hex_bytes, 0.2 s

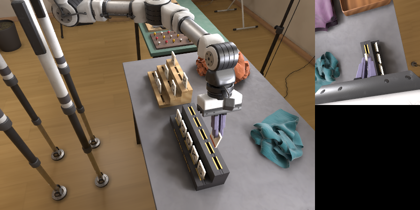R 174 513 382, 8 94 -34, -97 -1 -24, 5. Base. Camera 710, 0 72 69, 100 0 0

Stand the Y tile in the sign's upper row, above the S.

8FC7F092C81D7D67F6FFF800800800
